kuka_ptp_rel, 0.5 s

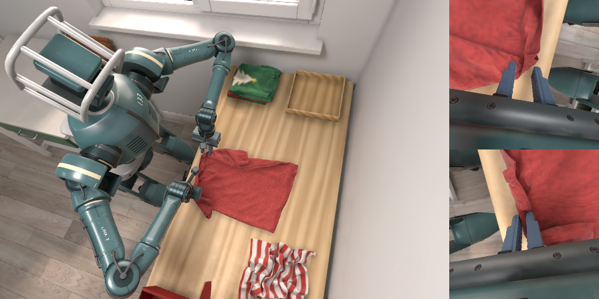R joints 87 46 -117 132 -105 53 -3, 268 -98 27, -11 30 -95, 99 2 -11, 9. L joints 77 45 -106 132 -107 60 -3, 266 81 27, -11 -30 -95, -99 3 11, 26. Torso joints 358. Base. Camera 627 -311 1045, -25 37 -89, 94 29 -14

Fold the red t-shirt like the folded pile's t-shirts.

R: PTP_REL {A1 0.55, A2 0.79, A3 0.88, A4 1.53, A5 5.35, A6 1.08, A7 -1.56}
R: GRIP(30.1)
L: PTP_REL {A1 0.61, A2 0.18, A3 1.05, A4 1.58, A5 5.46, A6 1.53, A7 -0.30}
L: GRIP(29.8)
